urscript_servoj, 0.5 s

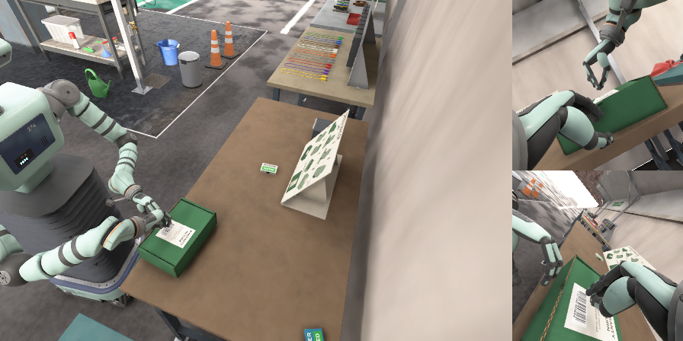R joints 49 31 -18 85 91 -76 -9, 604 -101 907, 16 26 -95, 49 82 31, 0, tips 9 35 100, 20 41 105, 3 42 106. L joints 37 19 -53 102 -15 -56 98, 527 -57 844, 53 -45 -72, -79 5 -61, 29, tips 13 -18 105, 18 -60 105, 3 -60 105. Torso joints 218. Base. Camera 975 -529 1695, -10 69 -72, 98 19 4
servoj([0.8637, 0.5350, -0.3096, 1.4889, 1.5803, -1.3307, -0.1577]) # right
rq_move(255) # right
set_thumb([0.009, 0.035, 0.100]) # right
set_index([0.020, 0.041, 0.105]) # right
set_middle([0.003, 0.042, 0.106]) # right
servoj([0.6453, 0.3232, -0.9201, 1.7722, -0.2561, -0.9836, 1.7120]) # left
rq_move(163) # left
set_thumb([0.013, -0.018, 0.105]) # left
set_index([0.018, -0.060, 0.105]) # left
set_middle([0.003, -0.060, 0.105]) # left
set_torso([0.218])
set_base([0.000, 0.000, 0.0000])

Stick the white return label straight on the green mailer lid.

servoj([0.8919, 0.5498, -0.3100, 1.4936, 1.6014, -1.3522, -0.1258]) # right
set_thumb([0.009, 0.041, 0.099]) # right
set_index([0.019, 0.036, 0.103]) # right
set_middle([0.004, 0.039, 0.104]) # right
rq_move(162) # left
set_base([0.000, 0.000, 0.0001])
